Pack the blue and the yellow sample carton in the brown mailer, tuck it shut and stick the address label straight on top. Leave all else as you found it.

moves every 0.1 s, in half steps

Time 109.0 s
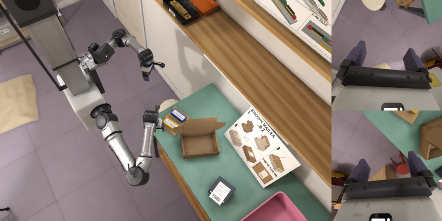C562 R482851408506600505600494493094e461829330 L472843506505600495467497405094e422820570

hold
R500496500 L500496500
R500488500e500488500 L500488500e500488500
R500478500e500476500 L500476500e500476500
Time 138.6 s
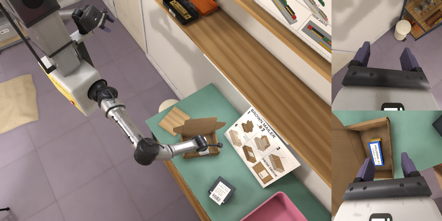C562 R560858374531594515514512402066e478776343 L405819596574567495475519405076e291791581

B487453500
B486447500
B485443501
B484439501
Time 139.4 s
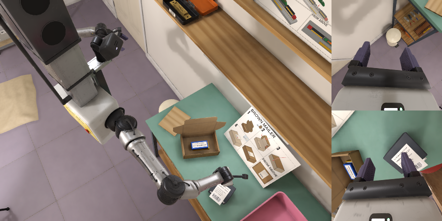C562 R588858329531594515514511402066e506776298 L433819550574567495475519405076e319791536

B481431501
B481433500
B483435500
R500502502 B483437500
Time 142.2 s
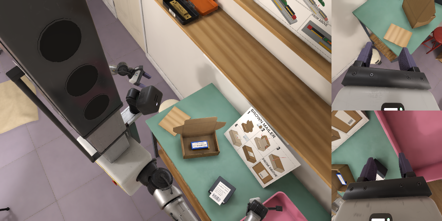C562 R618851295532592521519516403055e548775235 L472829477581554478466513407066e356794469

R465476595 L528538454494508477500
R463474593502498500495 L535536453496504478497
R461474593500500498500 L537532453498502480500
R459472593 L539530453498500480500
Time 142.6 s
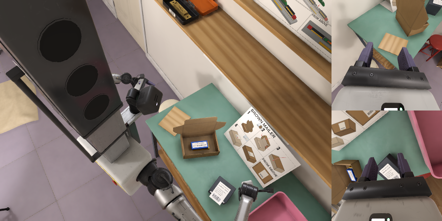C562 R610845316532592522520517403050e554777240 L479837467588539473465515408063e359803469

R459472593500502500500 L540530456498500480500
R459472591500504500496 L540530456498498480500
R459472589 L542528456498496480500
R457472588498502500500 L543526454500496480497
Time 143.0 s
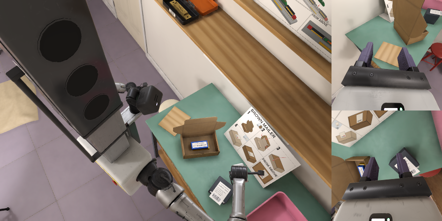C562 R601839336533592521518516403046e563780249 L488843457593524474469519407063e365816467

R457472588498504498500 L542524456500494480500
R455472590498504498497 L540524456498494482500
R453474588496504500500 L541524454498494484500
R455474588496504500500e550512591 L541524454498492484500
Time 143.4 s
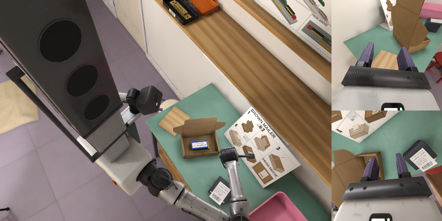C562 R591833355535592518515514402043e574785265 L497848447597510478476522406060e372833460

R455474588496504498500e547504601 L541524454495490485500
R454474586496504498500 L539522451495488487497
R451474588494504499500 L535518451493484491500
R451474590494502499497 L529514452490482497500
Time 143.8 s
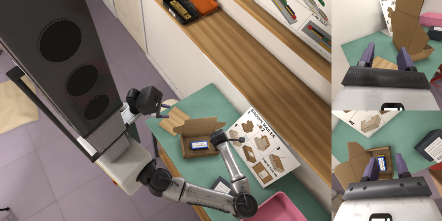C562 R581827374536592514512510401043e583786288 L506853437599500487487520403057e379846452

R451478588494502497500 L520508458488484501500
R451478588494502497500e511494622 L514506463485484505500
R451480588494502497500e503490621 L507504467485484509500
R451482588494502497500e495490618 L505498470487484511500
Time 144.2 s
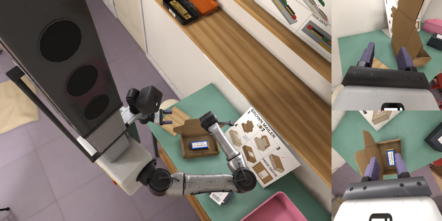C562 R570822394538592509510505401040e586785315 L509855428600503500499510400057e386846455

R450488586494500497500e487480613 L506496476487486511500
R452496582494500497500e482468607 L508498479487488511500
R466506561496502498500e482478579 L514496483491492507500
R478514538496500498500e487490549 L515496487494494503500
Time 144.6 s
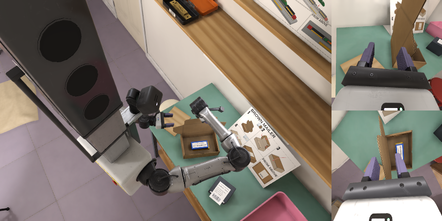C562 R560821411540591505509501400040e582781337 L511854424599510508508502400057e392847456

R488514517e492486525 L511498491
R495508508e497482508 L505500494
hold
L502500500
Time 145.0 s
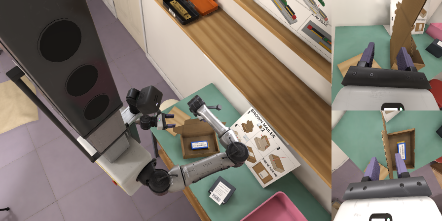C562 R559823413541591504510500400040e581778341 L513854423599511509510500400057e394847455

hold
L500500500
R500506500500500500493 L500500500
R500526500 L503500492
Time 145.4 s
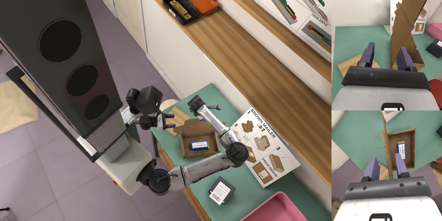C562 R559824413541591504510500400040e581778341 L513854423599511509509500400057e394847455

R500548502500500500486 L507500487
R500556500 L510500483
R500552500 L509500485
R500532500
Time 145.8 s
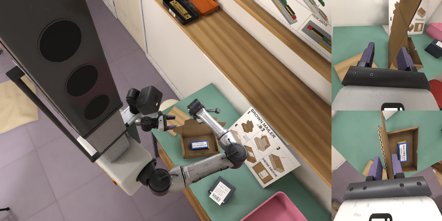C562 R559834413541591504510500400026e581784341 L515854419599510509509500400056e397849454

hold
L500500500
R502500500500500500474
hold
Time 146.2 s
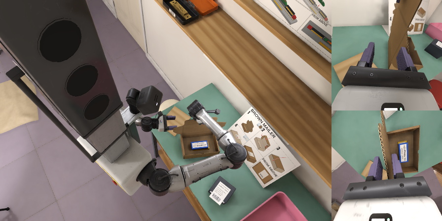C562 R559836413541591504510500400026e581785341 L515854419599511509509500400056e397849454

R500500500
hold
hold
hold
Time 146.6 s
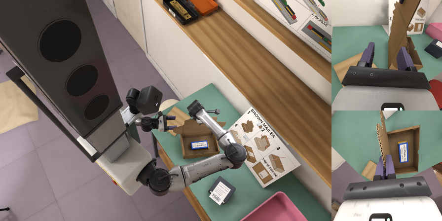C562 R559836413541591504510500400003e581785341 L515854419599511509509500400056e397849454

hold
hold
L502500496
L508500481
L516500463
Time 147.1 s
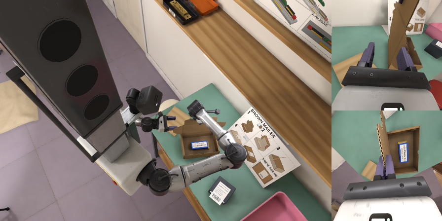C562 R559836413541591504510500401002e581785341 L516854418599510509510500400056e399850453

L528500456
L542500460
L553500475
L555500489500500500491
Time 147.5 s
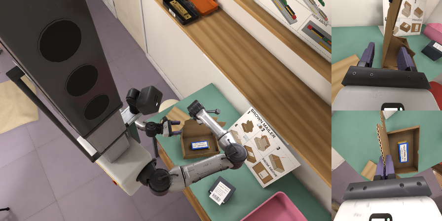C562 R559836413541591504511499401002e581785341 L524854410599510509510500400056e409854449

L550500501
L543500508500500500478
L533500509
L524498506500498500465
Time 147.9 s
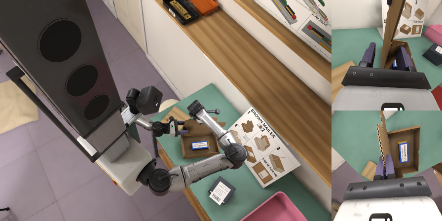C562 R559836413541591504510500400002e581785341 L533854411599510509509500400048e417854448

L512500503
L506500501
hold
hold
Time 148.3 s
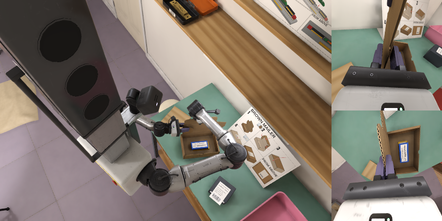C562 R559836413541591504510500400002e581785341 L534854411599510510510500400022e418854448

L500500500500500500478
hold
hold
hold
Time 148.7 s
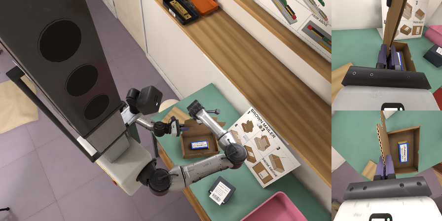C562 R559836413541591504510500401002e581785341 L534854410599510509509500400007e418854448

hold
hold
R500500500500502500520
hold
hold
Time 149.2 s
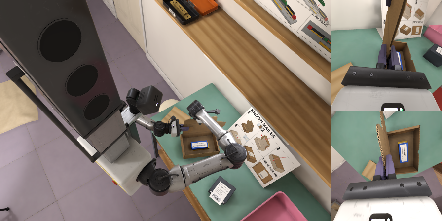C562 R559836413541591504510500400008e581785341 L534854411599510509509500400007e418854448

hold
hold
hold
R510498501499502506500
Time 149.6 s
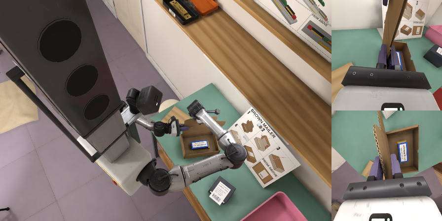C562 R559836414540591504509500400022e581785341 L534854411599510510510500400007e418854448

R528498501498508516500
R544498502498514524500
R550498503497518530500
R552498505497518532500
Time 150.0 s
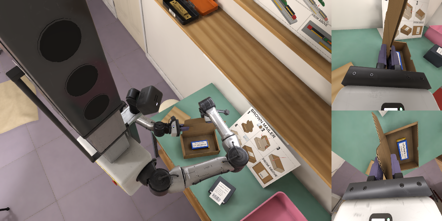C562 R568835414522598498498499400022e582786337 L534854411599510510510500400006e418854448

R552498505497518532500
R552496505495518532500
R552496505493518531500
R547502509491516531497
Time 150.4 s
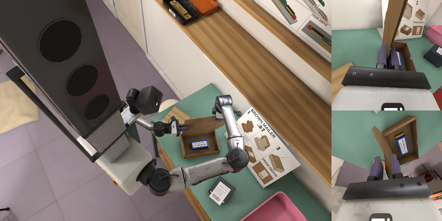C562 R580835415497600492486492401022e582788336 L534854411599510510510500400006e418854448

R539508514491514529500
R530514521491514529494
R521520528489514531500
R513530533489514531495
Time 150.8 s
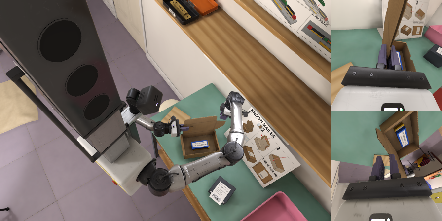C562 R586838420472595486479480404012e578791346 L535854411599510510510500400006e418854448

R507538535489512531500
R500548524490510525495
R493560509495506516500
R491558491497502506495
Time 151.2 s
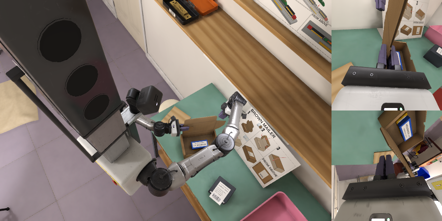C562 R585850424456588483477471407000e571797359 L534854411599510510510500400006e418854448

R492544477
R501526466
R513514453
R514514441
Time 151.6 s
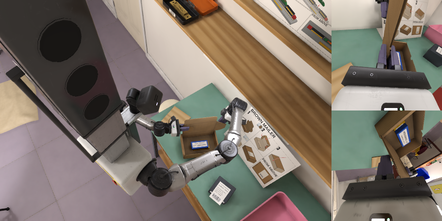C562 R586855417457588483477471407000e574801351 L535854410599510508508500400007e418854448

R506512438
R491508447
R474506457
R471508465 L500502504506490501500
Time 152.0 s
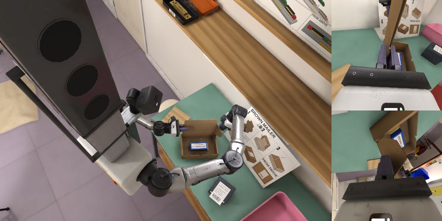C562 R583855407457589484476471407000e579802338 L534854409599510505505501400007e418853449

R483512468 L503502492518488502500
R495516471 L506504482528488503500
R501518470 L506506474534492503500
R503518472 L504508474536496503500
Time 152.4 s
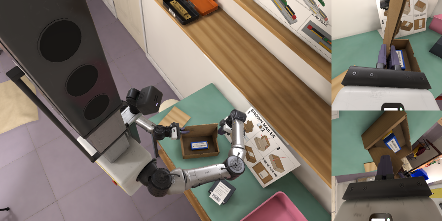C562 R583859401457588483477471407000e580803332 L535854404599510510508522403007e422853447

R503522472 L505512472538496504500
R500524474 L507514473538496504500
R502524474 L507516473538496504500
R502526476 L504518474536498503500
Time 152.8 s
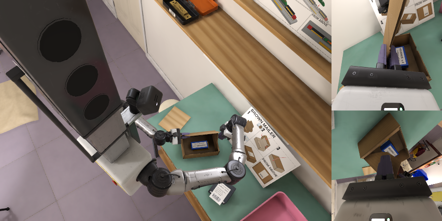C562 R583864395457588483477471407000e581805327 L535857398599509514507548413007e427854445

R502528480 L504518474536498503500
R500528482 L504520476536498501500
R500530484 L504522476536498501500
R501528486 L504524478534498501500
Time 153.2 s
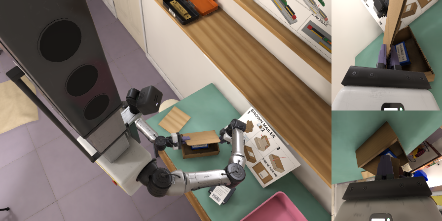C562 R583870391456588483477470407000e581808324 L536861393598508516506570429007e432854443

R501524490 L504522482530498501500
R501516494 L503516486522500500500
hold
hold
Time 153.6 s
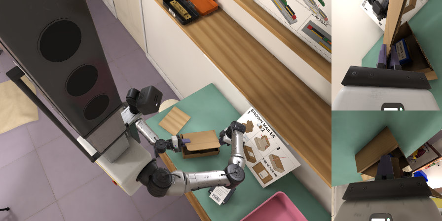C562 R584873390457588483477471407000e580809323 L536864391598507517506579438007e434854441

R500498500
hold
R506486501
R516464502
R518440500502498496500
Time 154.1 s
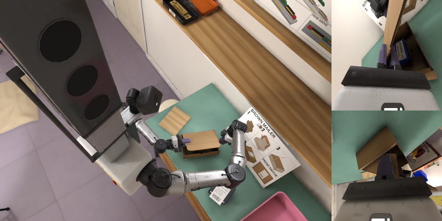C562 R586868390457589483477471407000e581808323 L536864390598507517506579438007e434854441

R515424495509496487500
R505420490514492479500
R493424487516490475500e513452445
R479436486517488471500
